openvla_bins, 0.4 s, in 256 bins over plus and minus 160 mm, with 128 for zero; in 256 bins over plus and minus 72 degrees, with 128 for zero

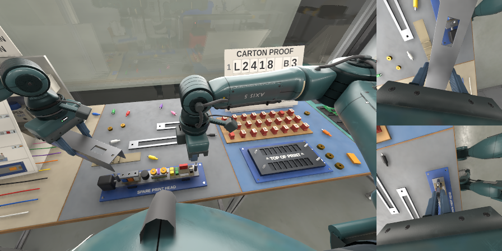R 16 88 437, 1 71 71, 15 70 -70, 7. L -321 54 436, -1 71 70, -37 65 -66, 49. Base. Head -8 45. Camera 1305, 0 -71 -71

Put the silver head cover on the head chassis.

108 153 140 128 128 128 0 176 131 138 129 96 96 90 128 128 128 128 128
